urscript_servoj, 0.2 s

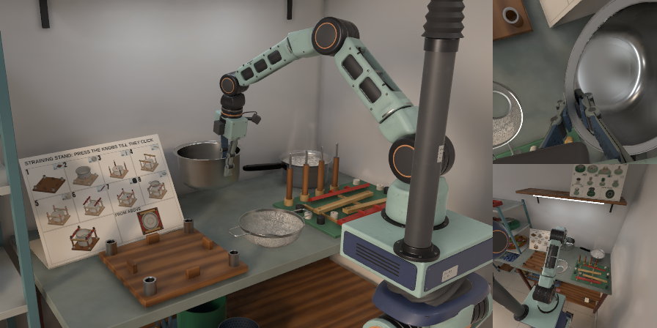R joints -2 44 14 78 -16 50 -69, 657 107 1013, 17 0 -98, 98 -1 17, 11. Torso joints 424. Base. Camera -655 961 1551, 77 -55 -32, -58 -82 1
servoj([-0.0304, 0.7611, 0.2483, 1.3620, -0.2730, 0.8776, -1.2065])
rq_move(235)
set_torso([0.424])
set_base([0.000, 0.000, 0.0000])

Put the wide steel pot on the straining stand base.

servoj([-0.0220, 0.6873, 0.2644, 1.3306, -0.2574, 0.9661, -1.2205])
rq_move(255)
